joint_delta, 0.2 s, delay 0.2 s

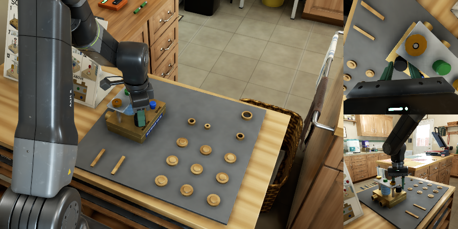R joints -16 42 97 0 41 64, 509 61 915, 0 0 -100, 75 66 0, 41. Torso joints 508. Base. Camera -120 -365 1677, 63 32 -71, 44 -90 -1

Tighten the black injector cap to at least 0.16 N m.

R500500500500500508485
